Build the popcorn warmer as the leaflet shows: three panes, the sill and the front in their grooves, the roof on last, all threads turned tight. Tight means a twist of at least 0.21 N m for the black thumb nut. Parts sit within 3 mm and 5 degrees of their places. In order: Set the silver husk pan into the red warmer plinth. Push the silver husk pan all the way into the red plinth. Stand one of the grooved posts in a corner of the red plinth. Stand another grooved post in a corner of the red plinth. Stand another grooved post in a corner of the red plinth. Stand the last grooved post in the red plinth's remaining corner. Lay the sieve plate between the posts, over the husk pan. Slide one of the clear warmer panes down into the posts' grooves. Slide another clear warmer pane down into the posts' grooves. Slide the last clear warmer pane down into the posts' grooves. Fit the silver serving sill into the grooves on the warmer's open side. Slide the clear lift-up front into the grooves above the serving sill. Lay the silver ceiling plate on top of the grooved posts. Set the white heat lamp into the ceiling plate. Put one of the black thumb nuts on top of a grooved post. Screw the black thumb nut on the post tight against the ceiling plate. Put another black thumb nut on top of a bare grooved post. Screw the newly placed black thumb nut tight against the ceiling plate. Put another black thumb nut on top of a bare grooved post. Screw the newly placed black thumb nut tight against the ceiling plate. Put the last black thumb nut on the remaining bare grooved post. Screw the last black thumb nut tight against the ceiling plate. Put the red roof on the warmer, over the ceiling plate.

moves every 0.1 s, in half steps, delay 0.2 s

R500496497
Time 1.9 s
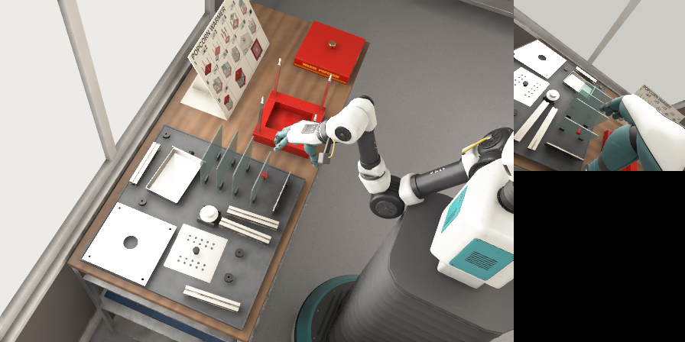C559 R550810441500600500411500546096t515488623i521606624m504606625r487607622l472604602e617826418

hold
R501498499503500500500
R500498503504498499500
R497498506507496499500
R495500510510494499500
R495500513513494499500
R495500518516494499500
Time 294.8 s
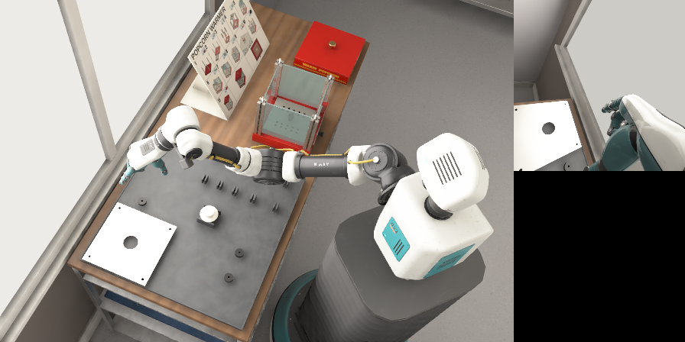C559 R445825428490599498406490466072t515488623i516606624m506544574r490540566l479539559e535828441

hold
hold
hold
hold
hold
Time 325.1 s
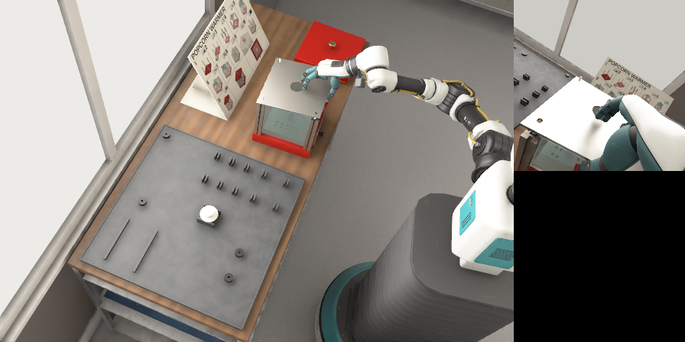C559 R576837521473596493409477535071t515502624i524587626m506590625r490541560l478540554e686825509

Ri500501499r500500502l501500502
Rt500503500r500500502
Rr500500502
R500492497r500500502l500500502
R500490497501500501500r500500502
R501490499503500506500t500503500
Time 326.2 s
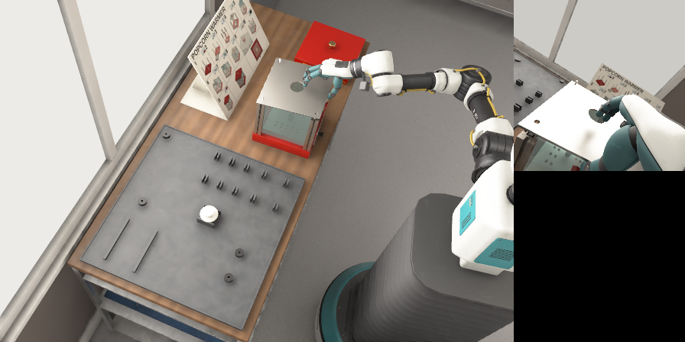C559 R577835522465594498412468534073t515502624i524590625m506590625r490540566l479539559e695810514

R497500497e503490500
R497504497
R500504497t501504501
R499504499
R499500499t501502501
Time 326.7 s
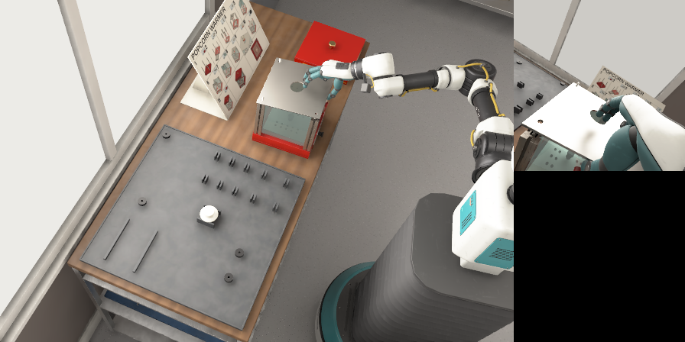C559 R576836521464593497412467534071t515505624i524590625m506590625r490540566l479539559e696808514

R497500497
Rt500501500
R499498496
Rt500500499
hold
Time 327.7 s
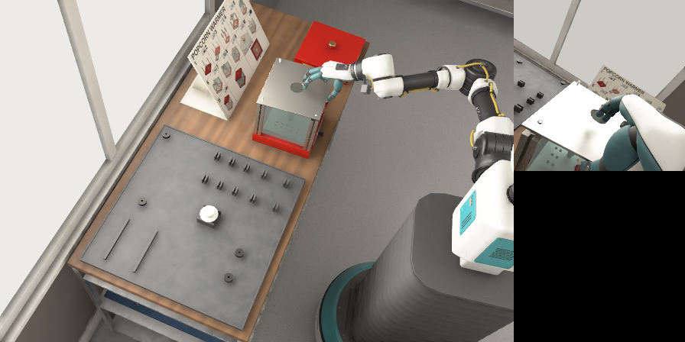C559 R577837521464593497412467534074t515502624i524590625m506590625r490540566l479539559e696808514

R496496498
Rt500505501
R497496494
Rt500507501
hold
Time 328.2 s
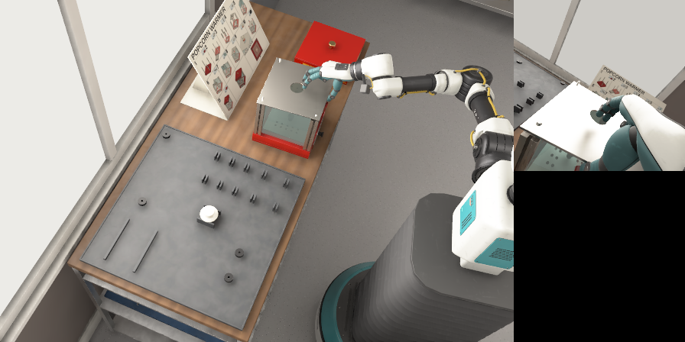C559 R576837521464593497412467534075t515500624i524590625m506590625r490540566l479539559e695813513

R499498496t501507500
R500498497t501507500
R501496499t501507500e507454513
Rt501507500e505452511
R499496499e503466506
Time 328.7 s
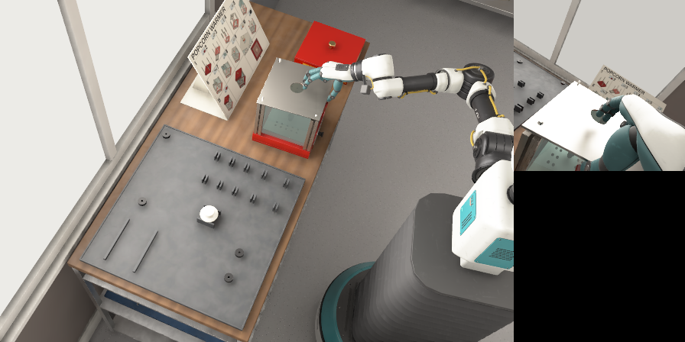C559 R577837521464593497412467534073t515503624i524590625m506590625r490540566l479539559e696808514

R497496500e500486503
R497500500e497518497
R497502500e496540493
R497504497e495542491
R497504497e495532494
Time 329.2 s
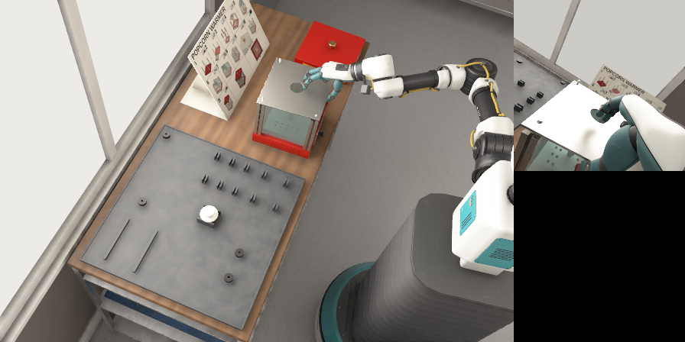C559 R577838521464593497412467534072t516503624i524590625m506590625r490540566l479539559e696809514

Re497518497
hold
R497498497
hold
Rt500506501
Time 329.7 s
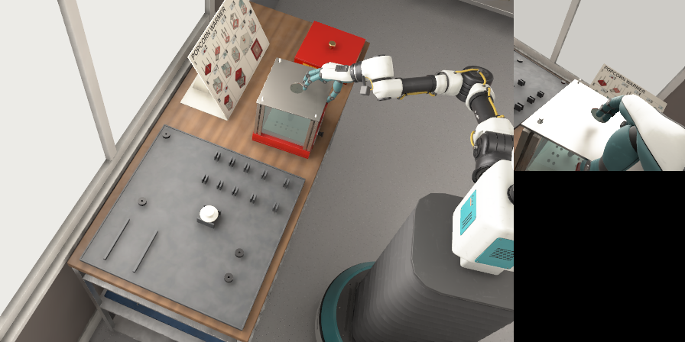C559 R577839521464593497412467534072t515503624i524590625m506590625r490540566l479539559e696814512

hold
R499500499501500501500
R499504499503500503500e508478506
R499506499504500504500e511472506
R500508497503500506500e508468509
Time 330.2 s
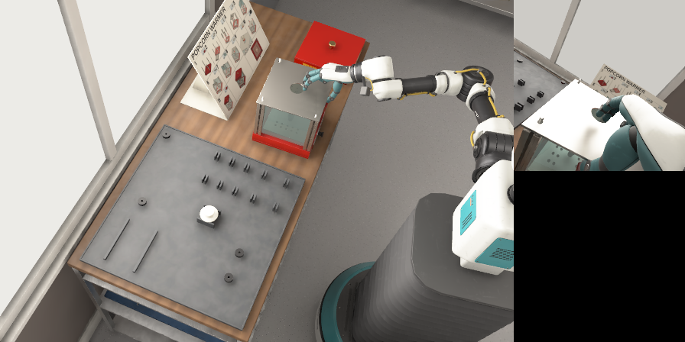C559 R577839521463593498412466533072t515503625i524590625m506590625r490540566l479539559e697812513

R499504496e507474504
Rt500506500e503488503
Rt500505500
hold
Rt500504500
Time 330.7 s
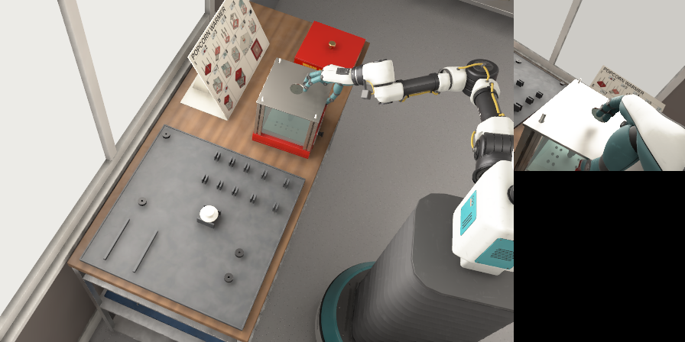C559 R577840521461592499413463533071t515504624i524590625m506590625r490540566l479539559e698807514

hold
R499502499500500497500
R500502497500502494500t501504500e499514496
R503500497500502492500e496524496
R504494496500502486500t500502500
R506482495501502480500t500500501
R506470492501502477500
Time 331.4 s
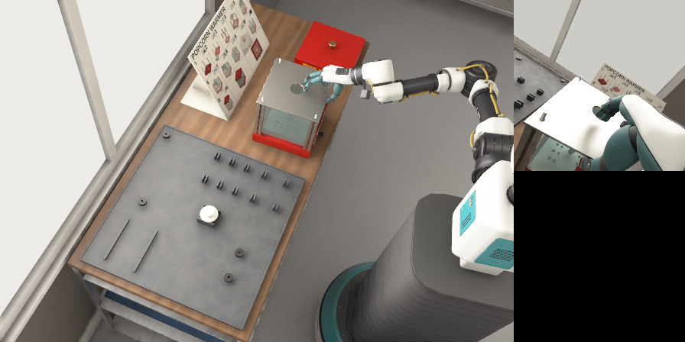C559 R578841521466594499412468534069t515507624i524590625m506590625r490540566l479539559e696812513

R504454493501502475500t500498500
R502444493501502475500t500497499
R499444493501500480500
R499450496500500486500t500498500
R501462499
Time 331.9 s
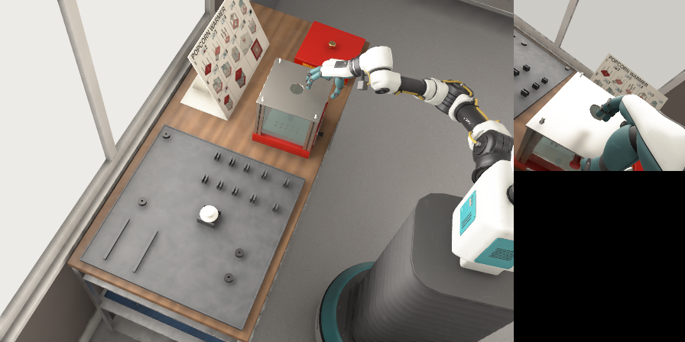C559 R580831520485599499407486535071t515505624i524590625m506590625r490540566l479539559e676829507

R501476499
hold
hold
R500494497
hold
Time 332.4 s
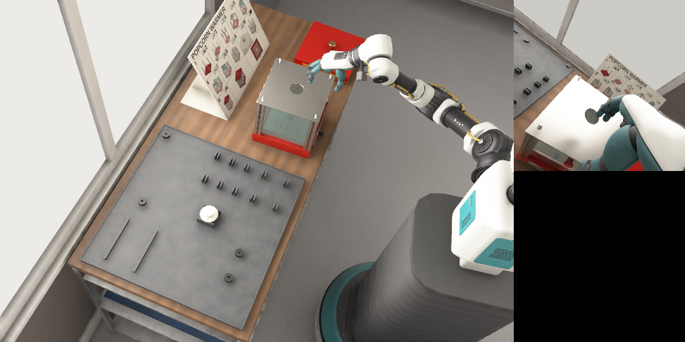C559 R580825520490599499407491535072t515503625i524590625m506590625r490540566l479539559e670830505

R500496497
Rt500499500i499501501m500498500
Rt500495500i497506501m499483494
Rt500490500i494508501m499465479
Rt500487499i494512498m500458458
Rt500490498i494509497m501471457
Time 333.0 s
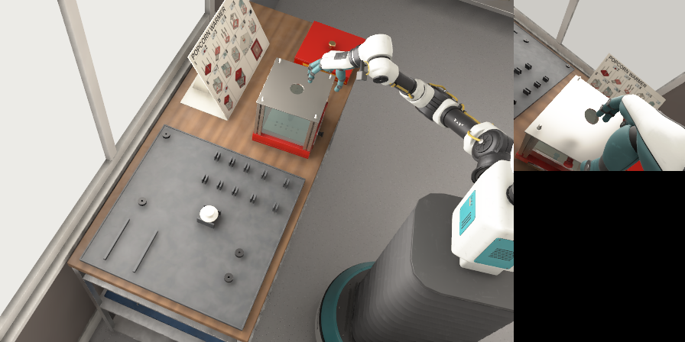C559 R580825520490599499407490535072t515500625i522595626m506580622r490540566l479539559e670830505

Ri497505498m501488471
Rt500498499
Rm500500497
Rm500500499
hold
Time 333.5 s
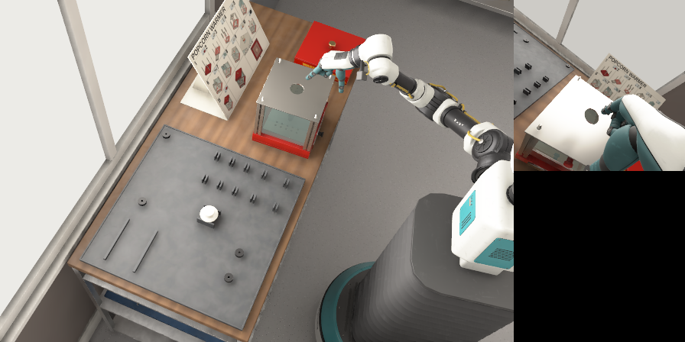C559 R580825520490599500407490535070t515489623i515603624m506543575r490540566l479539559e670830505

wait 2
B501501502
B506509511
B514522526
R490496490501500499500 B521534541
B525541549
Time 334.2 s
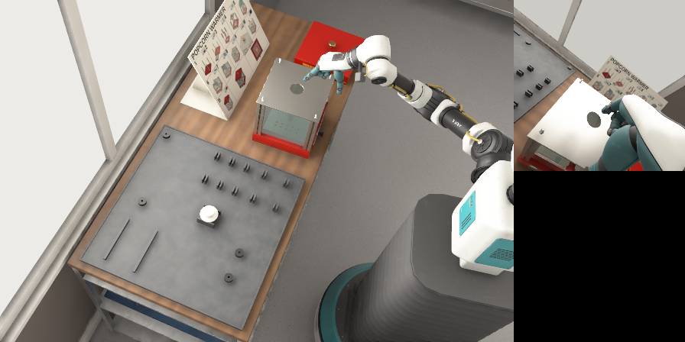C559 R573825514489599499406490532071t515488623i515604624m506543575r490540566l479539559e661830501

B525542550
B522536543
B515523529
B506510513
hold
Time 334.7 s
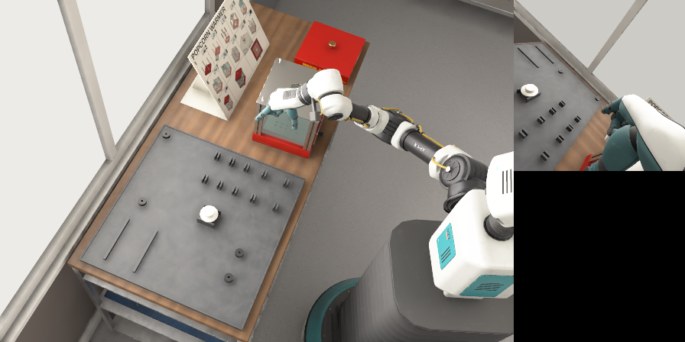C559 R536825475491600498402491516071t515488623i515604624m506543575r490540566l479539559e629830481

hold
hold
hold
hold
hold
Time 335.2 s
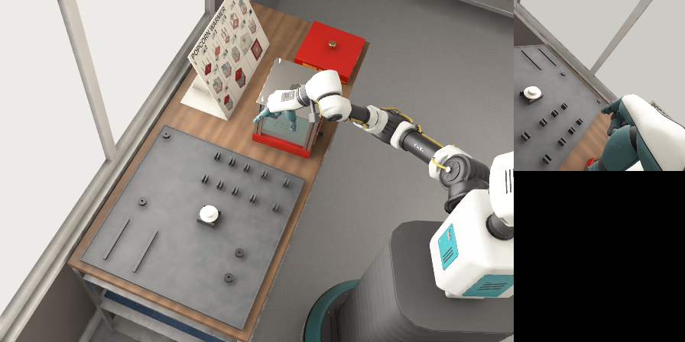C559 R537825477490599497402491516071t515488623i515604624m506543575r490540566l479539559e628830480

hold
hold
hold
hold
hold
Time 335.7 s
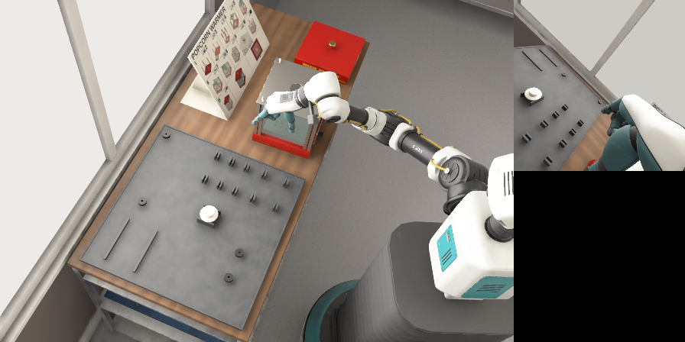C559 R537825477490599498402491516071t515488623i515604624m506543575r490540566l479539559e628830480

hold
hold
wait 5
R500498497t500502501i500499501
R495502491t500518502i500488501
R486510483500498500500t500517501
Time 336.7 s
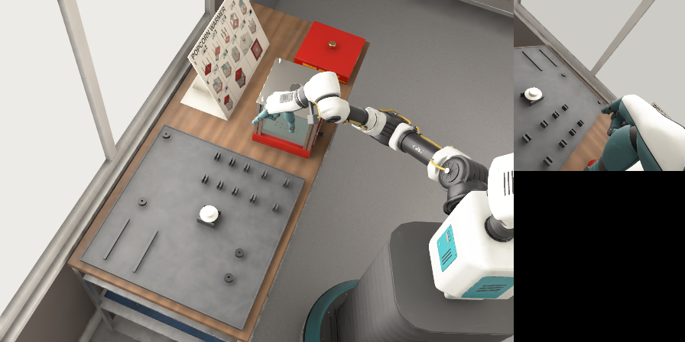C559 R537825476490599498402491516071t515488623i515604624m506543575r490540566l479539559e628830480

R473524471501494499500i500487500
R459538459502492496500t500509500i500488500
R446548446502492496500t500507500i500489500
R442554439503492497500t500507500i500495500
R441558437503490497500t500503500i500498500
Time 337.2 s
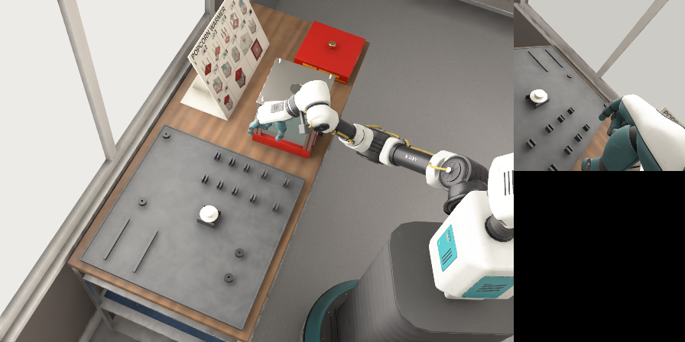C559 R528834469492600497401493511040t515509625i515583625m506543575r490540566l479539559e614841463

R441558437503490497500t501511499i501490499m500500498r500501498l500500499
R438558437503490497500t500502500i500496500m500500499r500501500l500499500
R438558437503490497500t501512499i501488499m500500498r500500498l500500498
R440556439503490497500t500496500i499505500m500500501r500500501l500500501
R440560439502490496500
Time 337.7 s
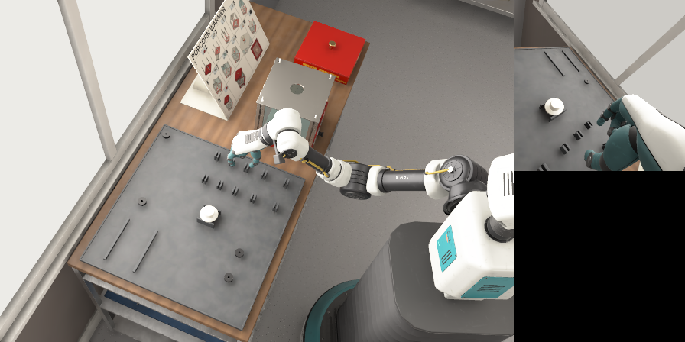C559 R512850453496600499400496502027t515518624i516575625m506543573r490541565l479539559e601847438

R440558439503490497500
R441556440501490499500
R446550446501492499500
R455542455501494499500
R468530467501494501500
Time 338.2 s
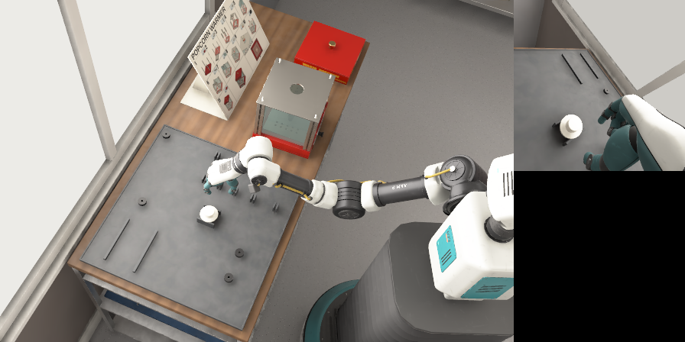C559 R496866437500600500400500493033t515514624i515580625m506543574r490541566l479539560e593843422

R481518480501496501500
R493506490
hold
R501496499
hold
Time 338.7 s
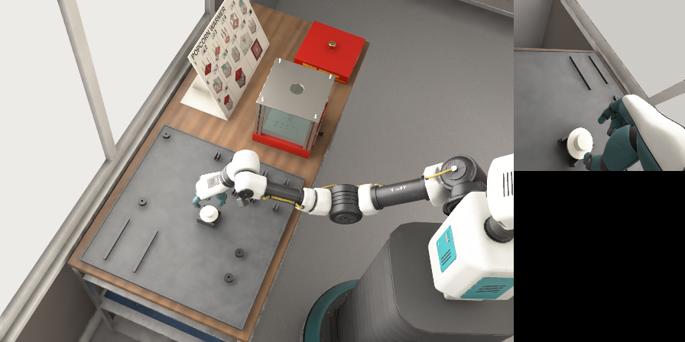C559 R491871433500600500401500489033t515514624i515580625m506543574r490541566l479539560e590840419

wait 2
R501502499
R503510500
R503524500
R503534500
R501540499
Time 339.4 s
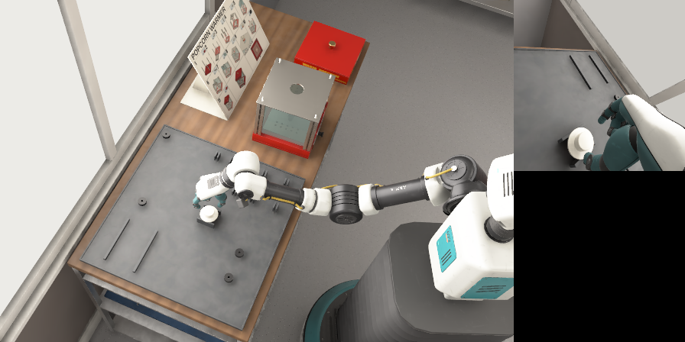C559 R491873433500600500401500490033t515514624i515580625m506543574r490541566l479539560e590841419

R501538499500502500500
R503528497
R503516497
hold
R501498499
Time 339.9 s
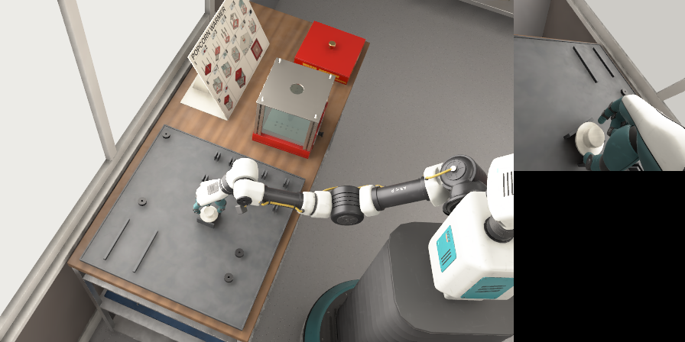C559 R491883433500600500400500490033t515514624i515580625m506543574r490541566l479539560e592842419

hold
Rt500506500i500495500
hold
hold
Rt500504500i500496500
Rt500503500i500496500
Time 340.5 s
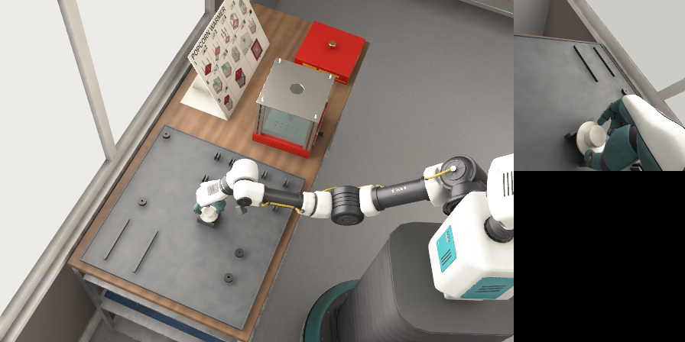C559 R491883433500600500400500490026t515519624i515576625m506543574r490541566l479539560e592842419

Rt500503500
Rt500503500i500496500
Rt500503500
Rt500503500i500496500
Rt500504500i500496500
Rt500499500
Rt500505499i501496499m500500499r500500499l500500499
Rt500511497i501490497m500500497r500500497l500500497
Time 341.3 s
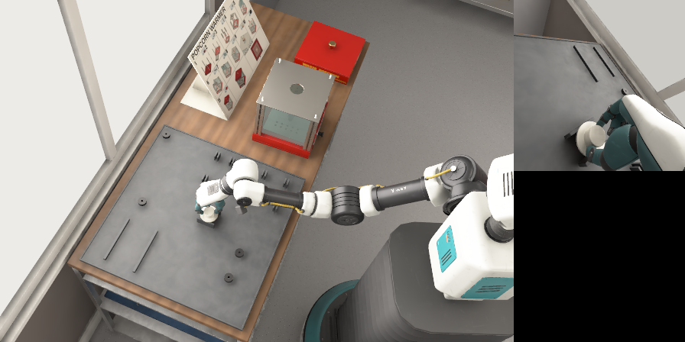C559 R491883433500600500400500490018t516523624i515570625m506543574r490541566l479539560e592842419

Rt501518496i502485496l501500497
R503492497m500500497r500500497
R503482497i502485496m500500497r500500497l501501498
R501466499i502484496m500500497l501501498
R501448499m500500497r500500497l500500498
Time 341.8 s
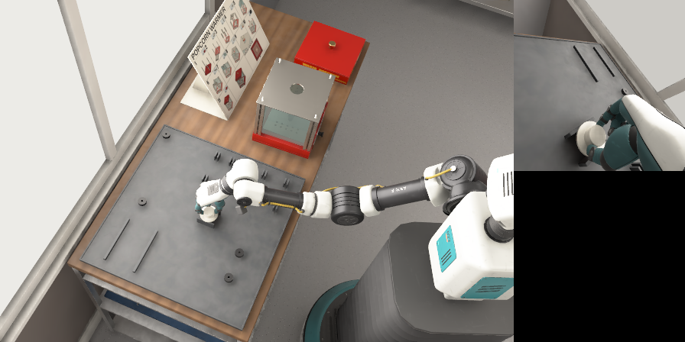C559 R491882433500600500400500490016t515526624i516569625m506543570r490540562l479539557e592842419

R501444499m500500497r500500497l500500498
R503456497
R503474497m500500497r500501497l500501498
hold
hold
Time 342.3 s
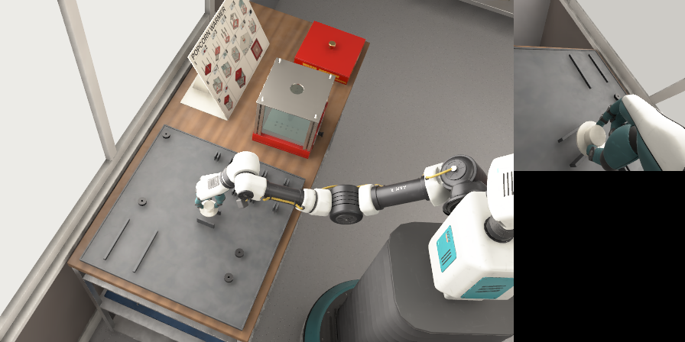C559 R491872433500600500400500490016t515525624i516569625m506544566r490541559l479540553e590841419

Rm500501498r500501499l500501498
hold
R501492499
R503482500t502516496m500501499r499501499
R506466503
R512446513499498499500
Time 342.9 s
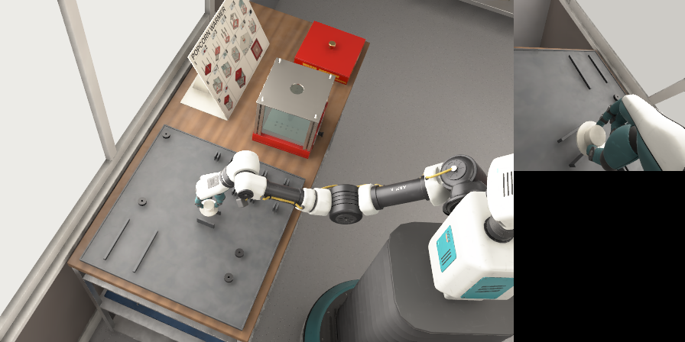C559 R491871433500600500400500490016t515525624i516569625m506545563r490542556l478542551e590840419

R523430528499496496500
R538420549502492493500
R550422565500490492500
R557426578499490490500
R563430584500488489500
